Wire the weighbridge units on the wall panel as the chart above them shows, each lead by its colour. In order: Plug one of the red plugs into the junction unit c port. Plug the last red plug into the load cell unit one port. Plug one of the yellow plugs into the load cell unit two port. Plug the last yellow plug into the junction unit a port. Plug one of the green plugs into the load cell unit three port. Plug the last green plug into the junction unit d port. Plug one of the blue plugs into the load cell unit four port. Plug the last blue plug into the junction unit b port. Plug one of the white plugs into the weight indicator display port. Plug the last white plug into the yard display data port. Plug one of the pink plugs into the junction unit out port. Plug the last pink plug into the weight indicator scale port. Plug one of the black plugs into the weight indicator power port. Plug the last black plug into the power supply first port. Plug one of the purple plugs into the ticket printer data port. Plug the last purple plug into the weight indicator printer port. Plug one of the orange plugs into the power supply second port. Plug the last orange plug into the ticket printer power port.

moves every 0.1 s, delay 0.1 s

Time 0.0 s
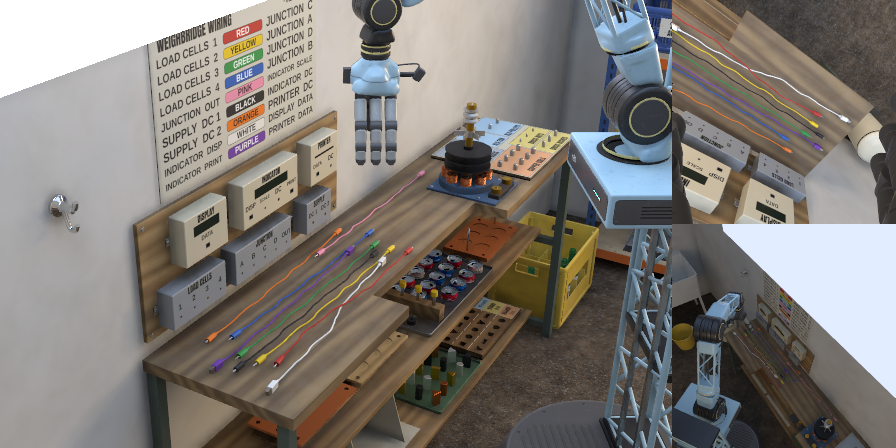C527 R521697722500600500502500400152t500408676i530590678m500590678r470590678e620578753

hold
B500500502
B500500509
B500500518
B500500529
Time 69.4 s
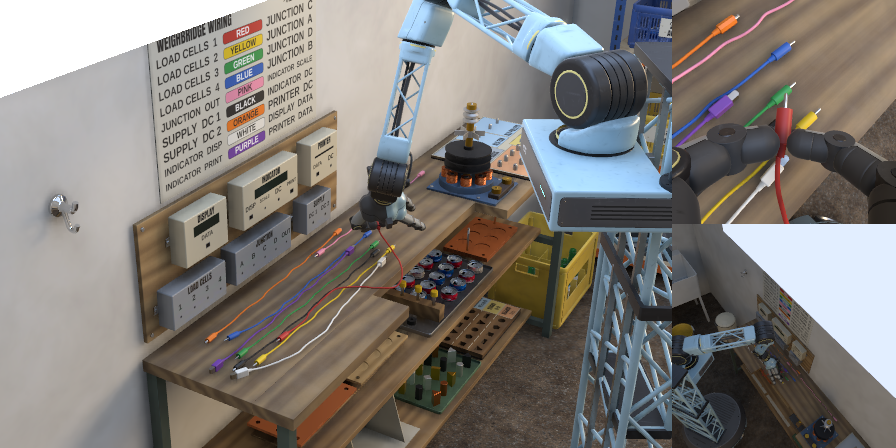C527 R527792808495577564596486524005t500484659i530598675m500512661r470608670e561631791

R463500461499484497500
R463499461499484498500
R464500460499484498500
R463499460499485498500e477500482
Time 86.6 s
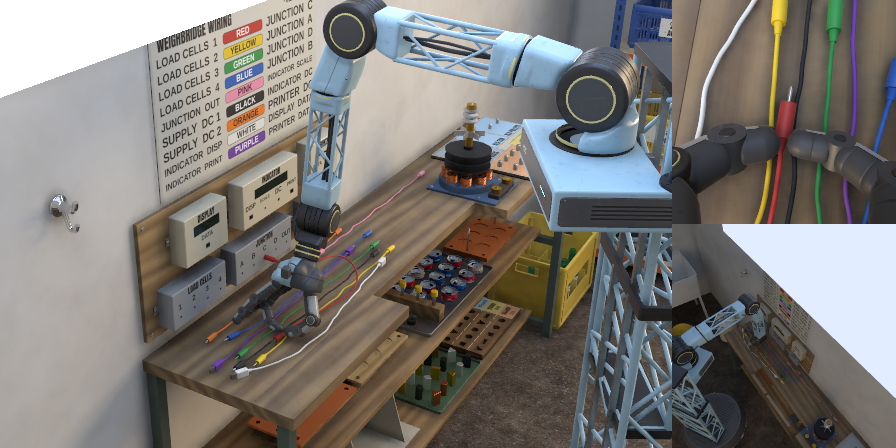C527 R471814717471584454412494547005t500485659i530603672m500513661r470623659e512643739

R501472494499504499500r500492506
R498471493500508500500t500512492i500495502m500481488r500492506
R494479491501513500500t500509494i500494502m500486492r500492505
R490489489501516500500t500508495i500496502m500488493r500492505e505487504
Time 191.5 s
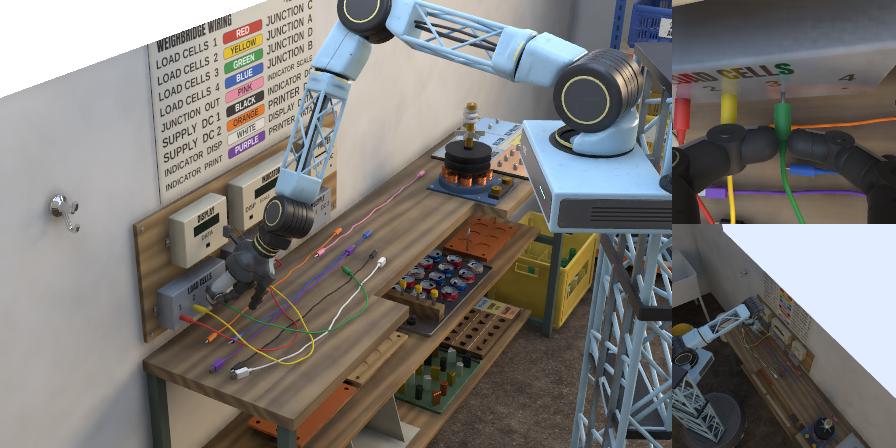C527 R437793718443582511554527579005t500484659i530594677m500512661r470595676e519638750

R499501501504503506500
R500501501508505512500
R500502501511506516500r500499500
R500501501512506517500
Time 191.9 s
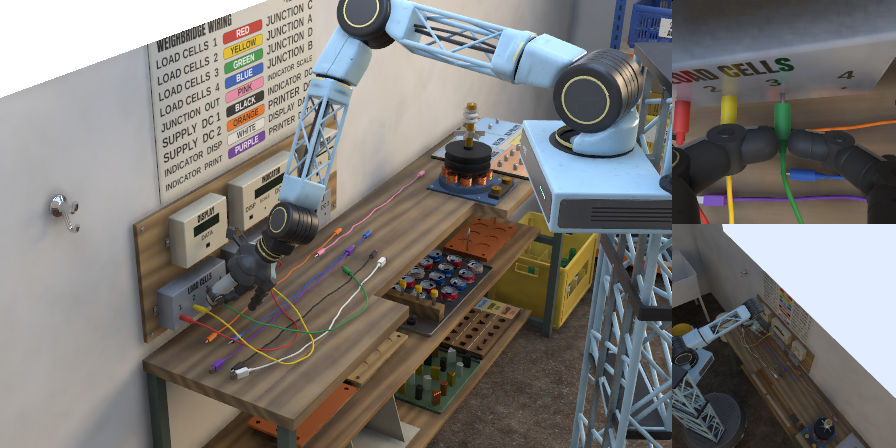C527 R437794718438576517555527579005t500484659i530594677m500512661r470595676e519643751

R499501500512506517500
R500501499512506517500
R500502499511506518500
R500502499511506517500
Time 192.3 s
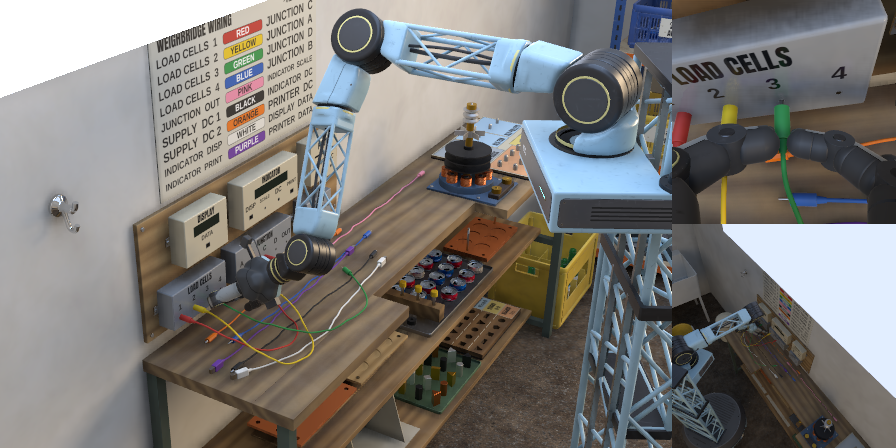C527 R437793718425557533555527579005t500484659i530594677m500512661r470594676e516656748

R500502500512506517500
R499502500512506516500
R499502500507504511500
R499500500503502505500
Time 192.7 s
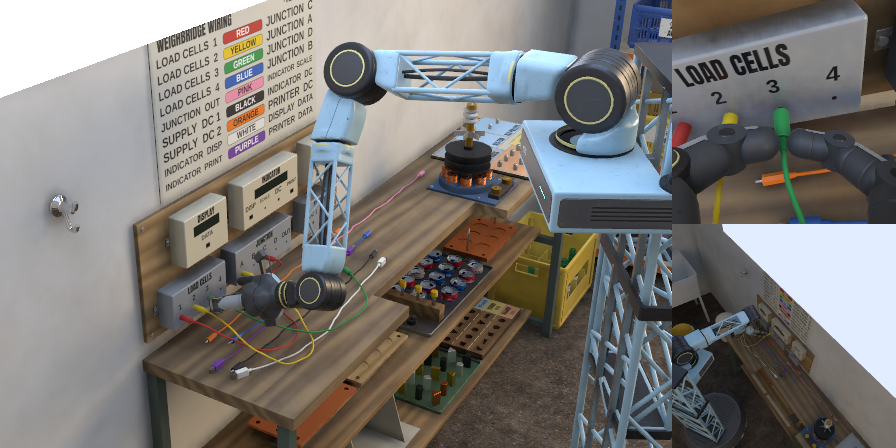C527 R437794718417533546555527579005t500485659i530594677m500512661r470594676e512671740

hold
hold
hold
R499500502
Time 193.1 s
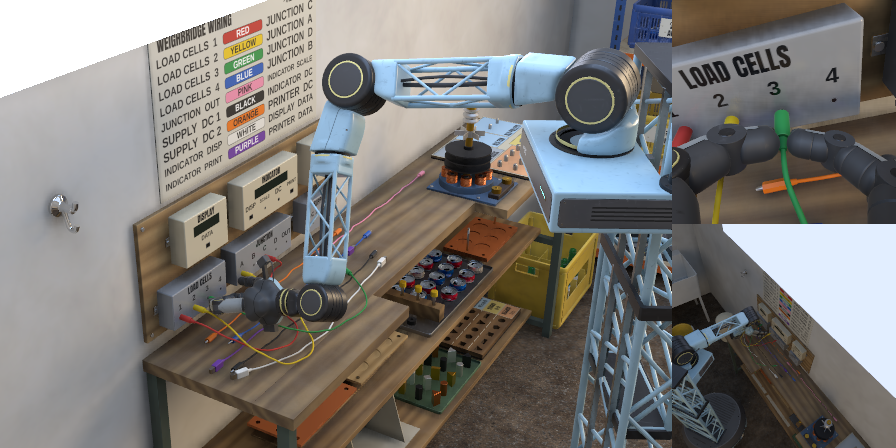C527 R436794718417528548555528579005t500484659i530594677m500512661r470594676e512674738

R497500503
R495500504
R493500505
R492500506
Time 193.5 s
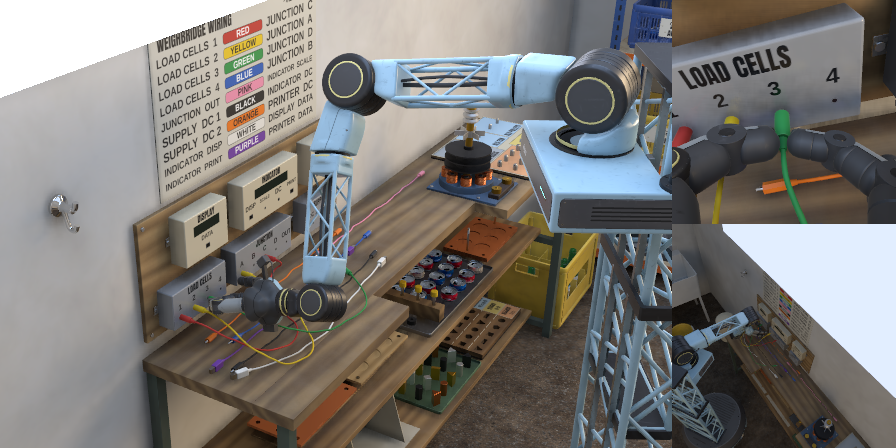C527 R436794718417528548555528579005t500485659i530594677m500512661r470594676e512674738

R491500507
R491500507
hold
hold
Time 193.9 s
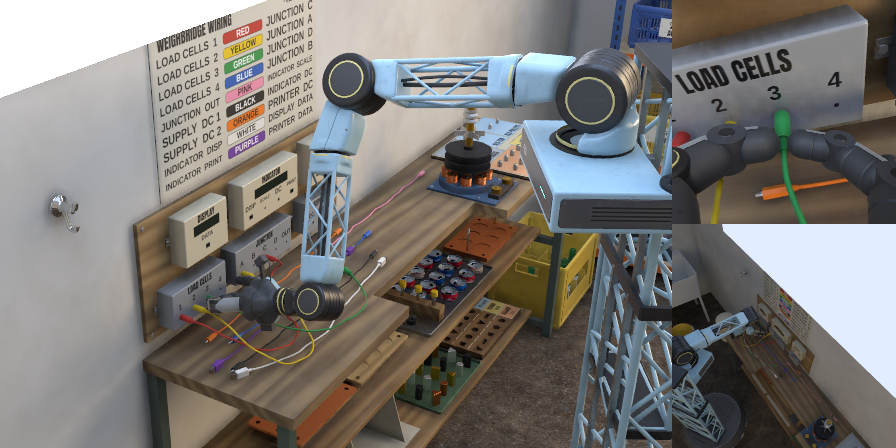C527 R435794719417528548555528579005t500485658i530594677m500513661r470594676e512674738

hold
hold
R493500505
R492500506
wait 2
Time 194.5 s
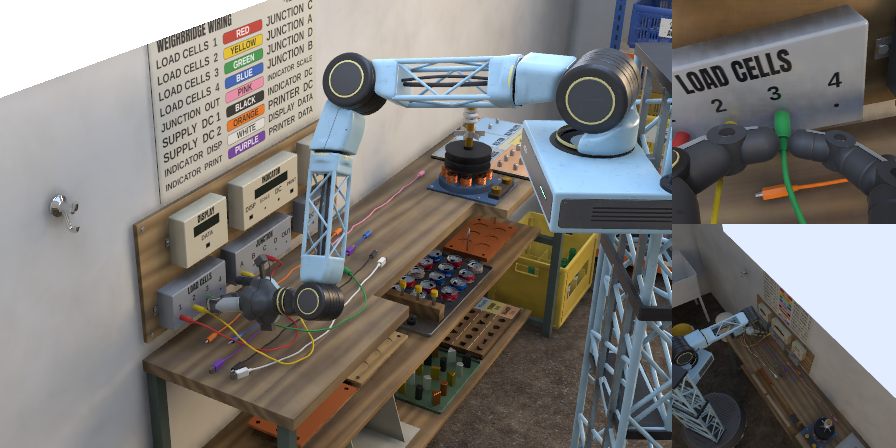C527 R435794719417528548555528579005t500485658i530594677m500513661r470594676e512674738

R493500505t500512493m500481489
R495500504t500500501m500499500
R497500503t500499500m500500501
hold
Rt500498500m500501501
Rt500498500m500502500
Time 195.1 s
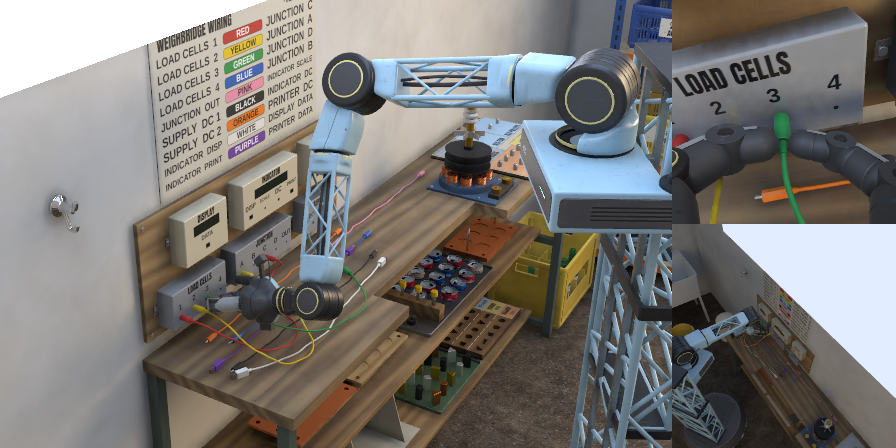C527 R434793719417528548555528579007t500484658i530594677m500513661r470594676e512674738

Rt500495500m500504500
Rm500504499
Rt500496500m500503500
Rt500499500i500511494r500511494
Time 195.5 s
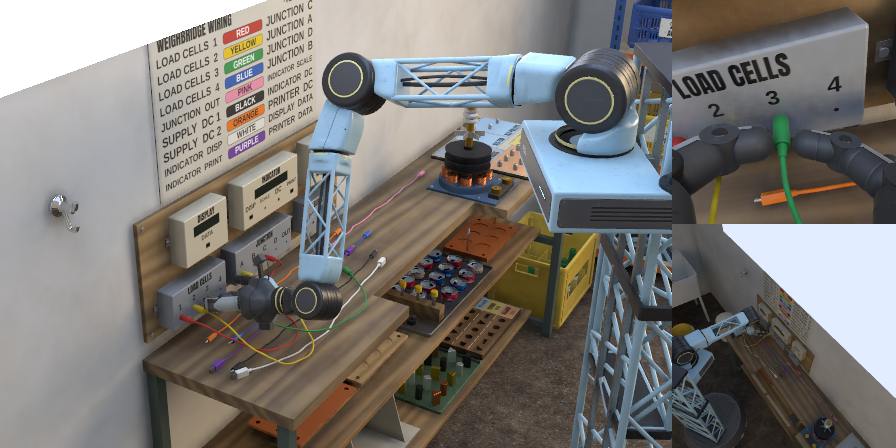C527 R434793720417528548555528579014t500479658i530594677m500517661r470594676e512674738

Rt500502500i500517491m500499500r500520489
Ri500517491r500520489
Ri500516489m500499499r500515490
Ri500514490r500512491
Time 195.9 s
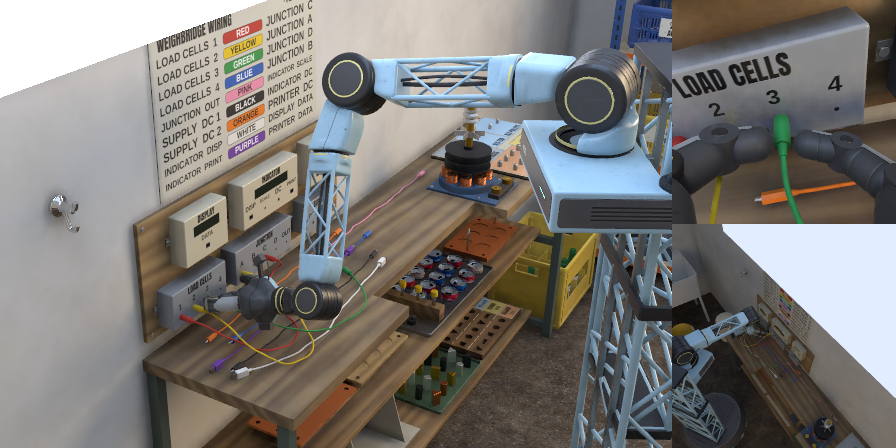C527 R434793719417528548555528579013t500480658i530608670m500517661r470613666e512674738

Ri500516488
Ri500515488
Ri500517485
R504499502i500519483
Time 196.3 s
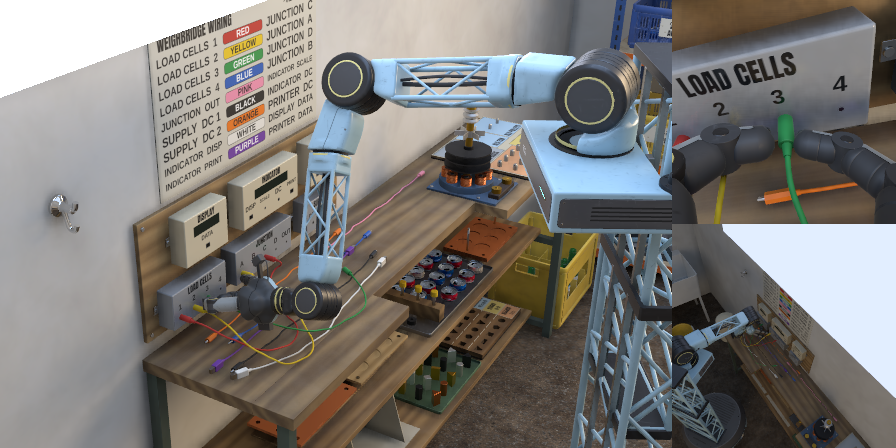C527 R433793719417528548554527579013t500481658i530612668m500517660r470622659e512674738

R511492500i500519483
R520485499i500520482
R528480500499502499500i500524477
R532480506499503497500i500517484
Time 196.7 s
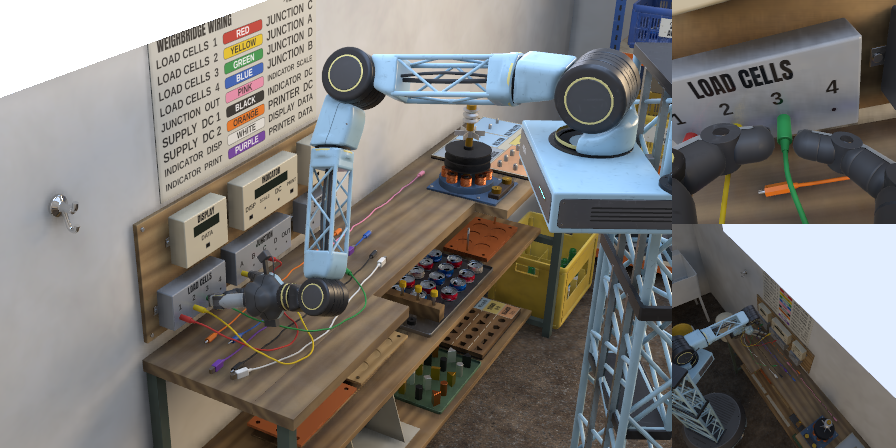C527 R439790718417528548555527579013t500481658i530622660m500517660r470623659e512671739

R536484516498503494500i500502498r500501499
R540489528497505491500i500495505r500502498
R543493536496506490500i500494506
R543496537495506489500
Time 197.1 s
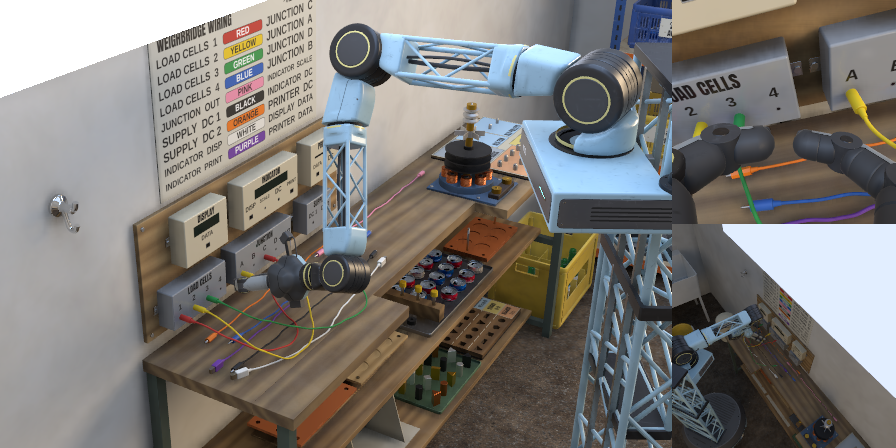C527 R454784726422537551561524575013t500481658i530627655m500517660r470623658e516661748

R544498537495506488500r500502498
R544498537495506488500r500502498
R544498538496506488500
R543498538496506488500r500504497
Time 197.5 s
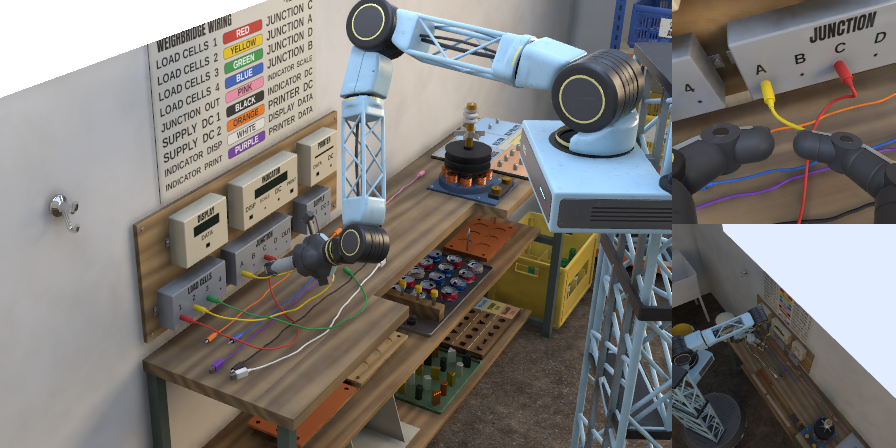C527 R471784741433552553570519569013t500481658i530623658m500517660r470622659e525651761

R544499538496506488500r500506495
R549499540496506487500r500516486
R554499542496506486500r500531476
R559500546496507485500r500548466
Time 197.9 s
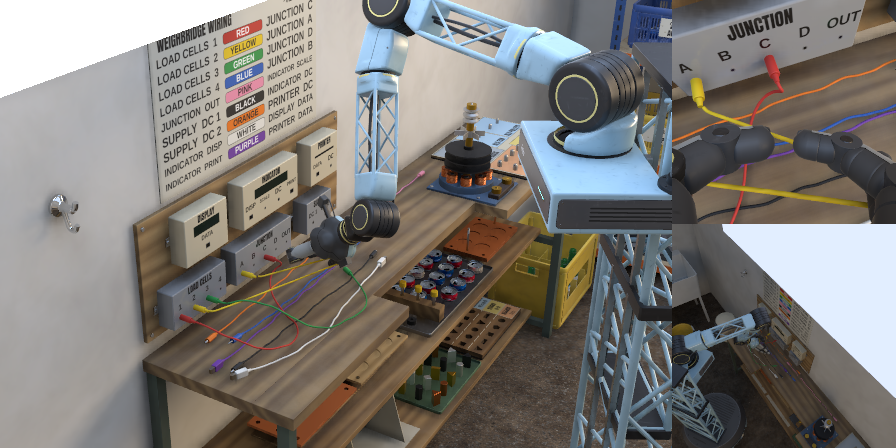C527 R484783754444563553576514563013t500481658i530623658m500517660r470580683e535640771

R559503546497506484500r500544469e530471520
R543507538496505485500r500507494e524478514
R536518532496505486500r500496504
R533525530495505487500r500494505
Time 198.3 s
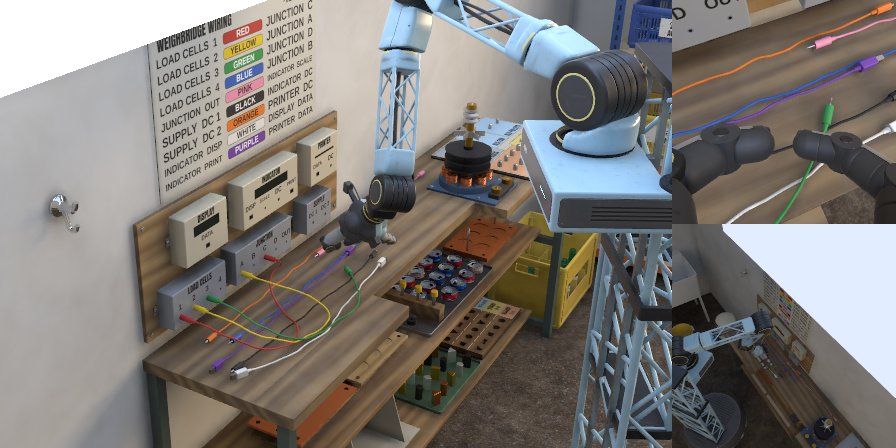C527 R507786772463575554583502555013t500481658i530623659m500517660r470630652e547630780

R528532527496505488500r500496504
R518535524497504490500
R507535519498503493500
R498530516498502496500
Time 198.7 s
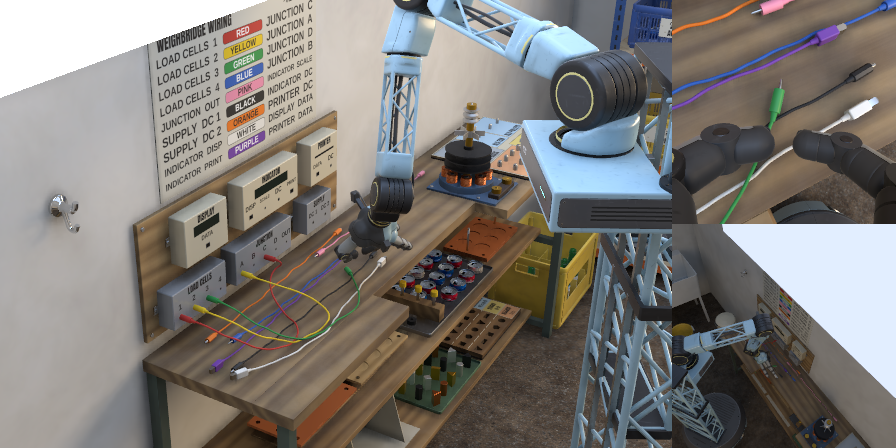C527 R517799783477582552586492550013t500481658i530623659m500517660r470625656e550634783

R493525511
R491518508
R494510503
hold
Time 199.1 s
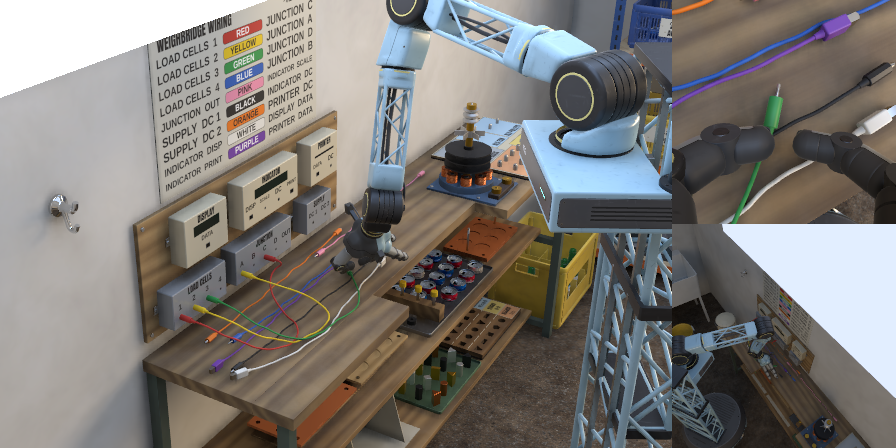C527 R514809787480584551586491549013t500481658i530623659m500517660r470625657e548642783

R500500499
hold
hold
R498501501501502500500
R497503501501505498500
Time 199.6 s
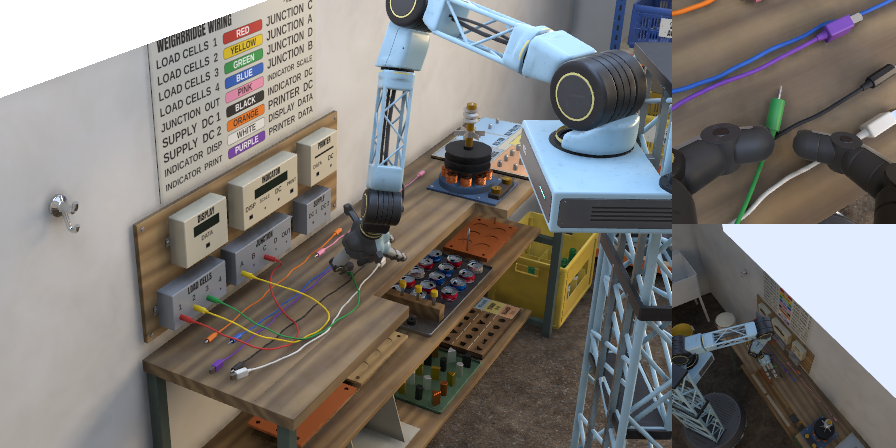C527 R514809787480584551586491549013t500481658i530623659m500517660r470625657e547642783

R494505501502508497500
R493506502502509496500
R494508502502508497500
R496508502501506498500
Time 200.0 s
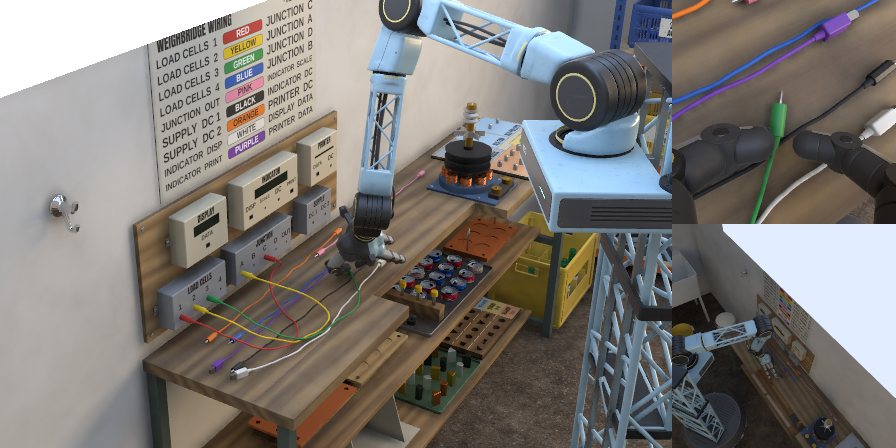C527 R512811788487583554590487541013t500481658i530623659m500517660r470625657e543644780

R498509501
R499509500500501499500
R501507500
hold
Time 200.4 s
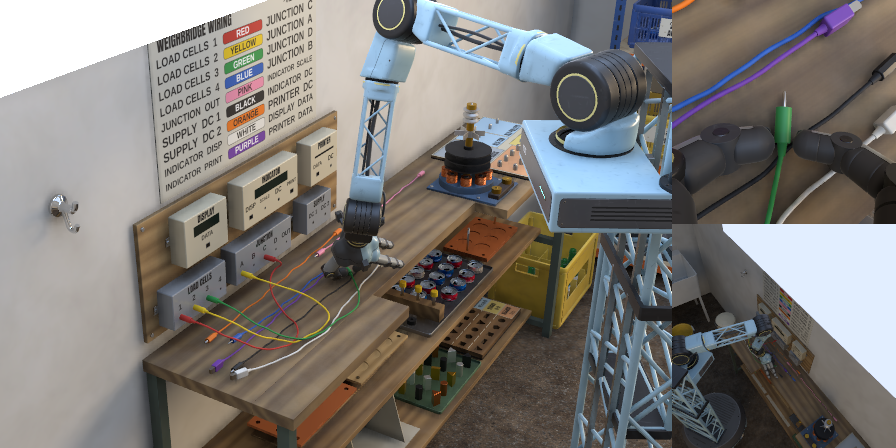C527 R511815788492583555592485536013t500481658i530623659m500517660r470625657e540648778

hold
hold
R501501500
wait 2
Rt500502501i500502498m500497500
Rt500504501m500495500
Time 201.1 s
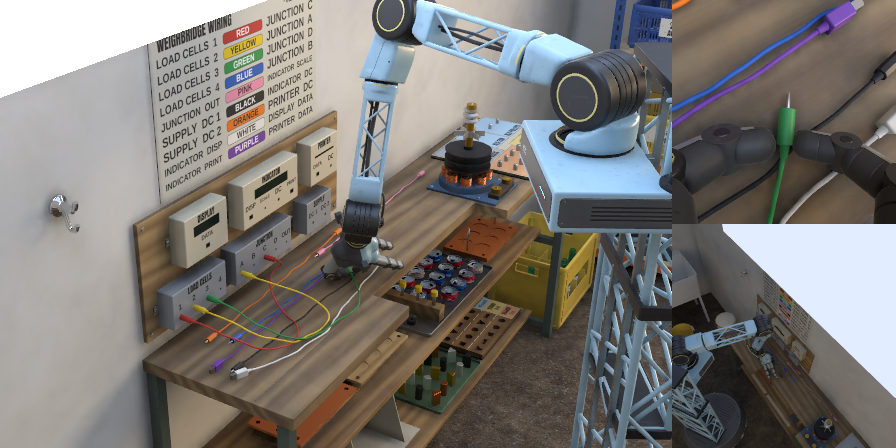C527 R511815788492583555592485536012t500482657i530623659m500517660r470625657e540648777

hold
Rt500504500i500502498m500495500
Rt500500499m500497498
Rt500502498i500499500m500494496r500497502
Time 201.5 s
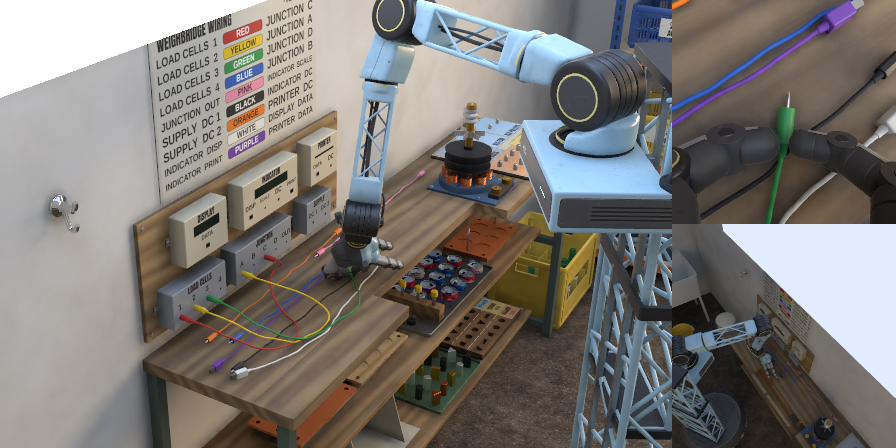C527 R511815788492583555592485536006t500485658i530622659m500514661r470625657e540648777

Rt500503498i500498501m500492496r500495504
Rt500504498i500498502m500492496r500495504
Rt500505498i500499500m500491495r500492506
Ri500501499m500490495r500492506
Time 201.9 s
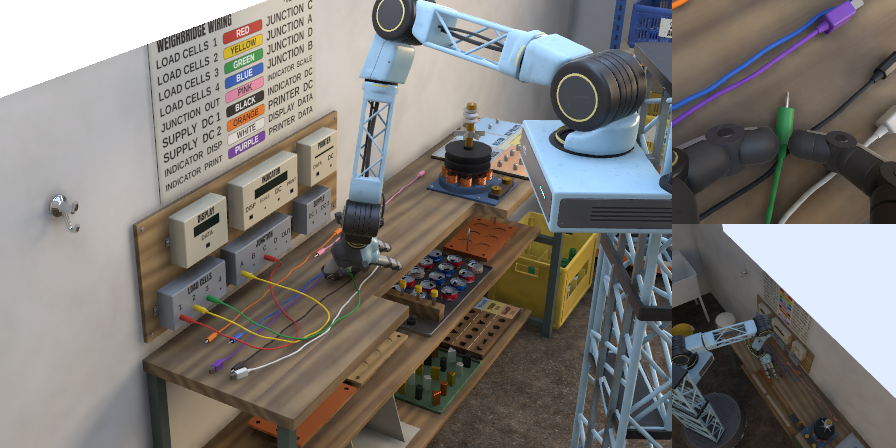C527 R511815788492583555592485536006t500484657i530616664m500513660r470621660e540648777

Rt500506498i500500499r500492506
Rt500506497i500501499m500489494r500493505
hold
Rt500507497i500503498m500487493r500495503
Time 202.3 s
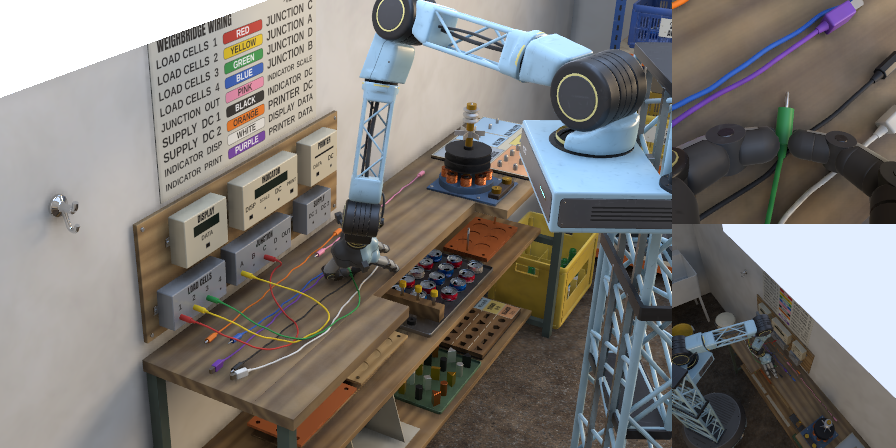C527 R511815788492583555592485536006t500484657i530612668m500513660r470612667e540648777

hold
Rt500508496i500502498m500486492r500495503
Rm500485491r500494503
hold
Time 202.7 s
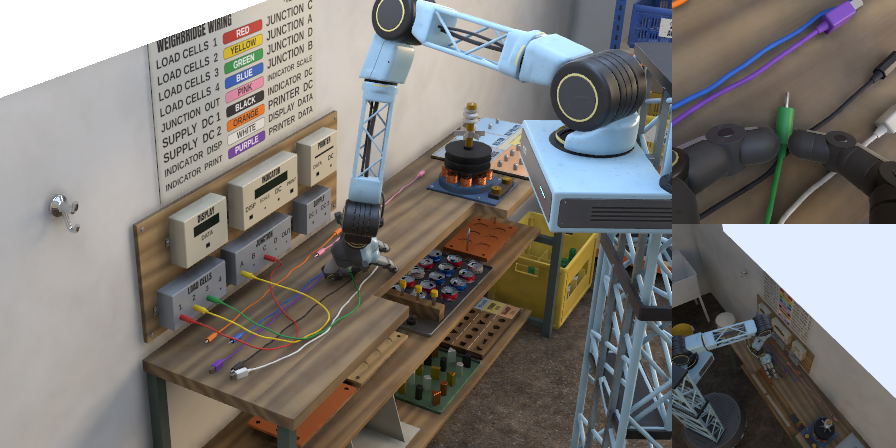C527 R511815788493583555592484536006t500484658i530613666m500513661r470609668e539648777

Rt500509495i500495503m500483490r500493504
R500500500t500510495i500494504r500495503
Rm500482489r500497502
R500499500t500511494i500497502r500499501
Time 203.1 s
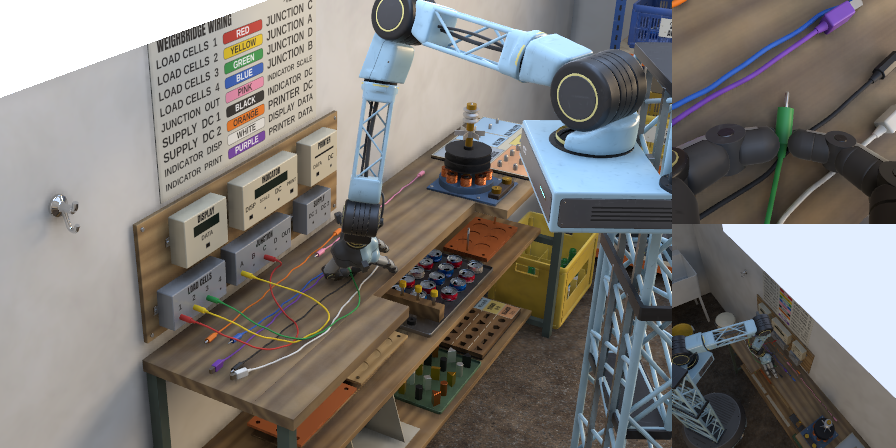C527 R511815788493583555592484536005t500484658i530610669m500513661r470608669e539648777

Rm500481488
R500497500t500512493m500480487
R500495500
R501489500m500479486
